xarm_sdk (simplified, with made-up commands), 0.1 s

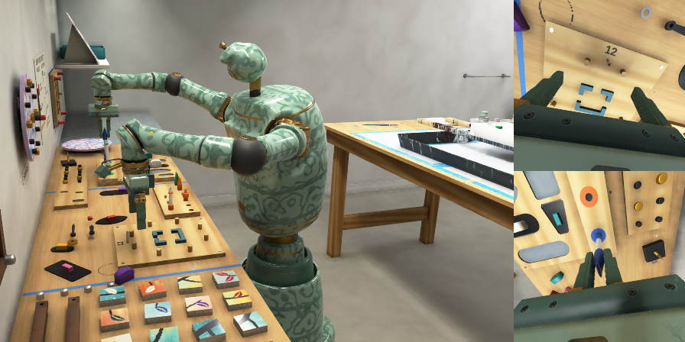R 554 -493 144, 1 -1 -100, 100 -8 1, 16. L 566 282 89, 1 0 -100, 0 -100 0, 110. Base. Camera 753 1453 557, -39 -88 -28, -92 40 3
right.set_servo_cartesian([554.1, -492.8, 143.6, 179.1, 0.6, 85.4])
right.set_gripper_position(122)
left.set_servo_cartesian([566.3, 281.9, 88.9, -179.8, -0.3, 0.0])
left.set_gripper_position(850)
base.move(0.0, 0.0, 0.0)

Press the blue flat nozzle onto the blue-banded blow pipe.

right.set_servo_cartesian([553.2, -494.3, 134.1, 179.5, 0.7, 85.3])
right.set_gripper_position(0)
left.set_servo_cartesian([567.2, 281.2, 88.8, -179.8, -0.3, 0.0])
base.move(0.2, -0.1, 0.0)
